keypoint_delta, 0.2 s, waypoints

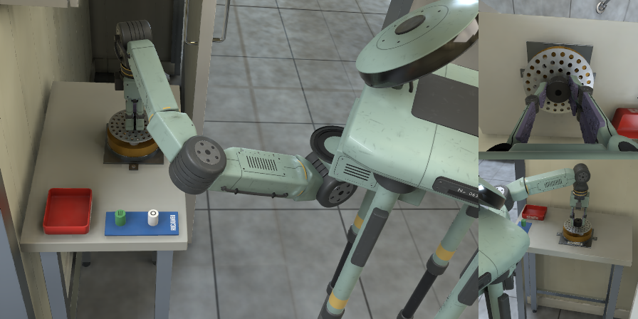R -153 977 1140, 0 100 0, 16 0 -99, 37. Camera 1919, 8 69 72, 99 -12 0

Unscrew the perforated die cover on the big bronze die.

R500500500481500479519500521
